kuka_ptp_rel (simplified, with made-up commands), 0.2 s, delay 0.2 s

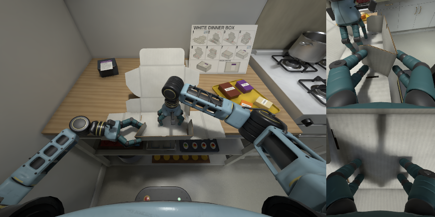R joints 60 20 -70 93 62 -99 -26, 450 -37 857, 0 0 -100, -3 100 0, 74, tips 18 -45 131, 19 45 131, -19 45 131, -19 -45 131. L joints -6 50 -14 115 113 -63 3, 361 109 892, 2 -94 -33, -99 2 -13, 51, tips 19 34 131, 19 -34 131, -19 -34 131, -19 34 131. Torso joints 680. Base. Head 0 52. Camera 125 1 1373, 62 0 -79, 0 -100 0

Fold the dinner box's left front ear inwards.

R: GRIP(73.9)
L: PTP_REL {A1 -0.06, A2 -0.57, A3 -1.15, A4 0.95, A5 -1.49, A6 1.12, A7 0.91}
L: GRIP(31.1)
L: SET_thumb({thumb_x 0.0, thumb_y -3.0, thumb_z -1.0})
L: SET_index({index_x 0.0, index_y 5.8, index_z -1.0})
L: SET_middle({middle_x 0.0, middle_y 5.7, middle_z -1.0})
L: SET_ring({ring_x 0.0, ring_y -5.7, ring_z -1.0})
